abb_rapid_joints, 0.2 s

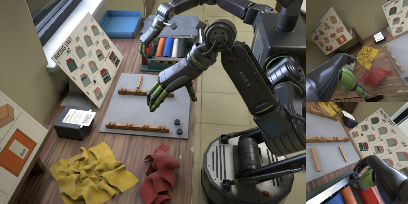R joints 101 42 -99 91 88 -52 16, 574 -138 92, 1 0 -100, 81 58 1, 23, tips 15 27 125, 24 65 125, 6 65 126, -10 41 66, -21 39 60. L joints 125 76 -75 98 83 -107 31, 400 447 329, 1 0 -100, -97 -25 -1, 96, tips 15 12 123, 21 -106 124, 4 -106 125, -13 -107 122, -28 -104 102. Torso joints 290. Base. Camera 347 999 829, 14 -72 -67, -99 -15 -5
T_ROB_R: MoveAbsJ [101.2,42.2,-99.2,91.2,88.3,-51.8,16.0], vmax, fine, tool0;
T_ROB_R: g_MoveTo 22.6;
T_ROB_R: Set_thumb [14.8,27.1,124.6];
T_ROB_R: Set_index [23.7,64.6,125.4];
T_ROB_R: Set_middle [6.1,64.8,125.6];
T_ROB_R: Set_ring [-9.9,40.6,65.6];
T_ROB_R: Set_little [-21.4,38.8,59.7];
T_ROB_L: MoveAbsJ [125.4,75.9,-75.4,97.7,83.0,-106.6,31.4], vmax, fine, tool0;
T_ROB_L: g_MoveTo 96.0;
T_ROB_L: Set_thumb [15.0,12.0,123.1];
T_ROB_L: Set_index [21.1,-105.6,124.2];
T_ROB_L: Set_middle [4.0,-106.2,125.3];
T_ROB_L: Set_ring [-12.5,-106.9,121.5];
T_ROB_L: Set_little [-28.1,-104.4,102.2];
Set_torso [289.7];
Set_base [0.0,0.0,0.0];

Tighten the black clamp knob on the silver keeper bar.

T_ROB_R: MoveAbsJ [102.8,41.4,-101.1,94.0,80.3,-53.6,31.9], vmax, fine, tool0;
T_ROB_R: g_MoveTo 13.3;
T_ROB_R: Set_thumb [15.3,30.1,124.7];
T_ROB_R: Set_index [23.7,59.5,125.4];
T_ROB_R: Set_middle [6.1,61.3,125.7];
T_ROB_R: Set_ring [-9.9,40.6,65.3];
T_ROB_R: Set_little [-20.9,38.9,59.5];
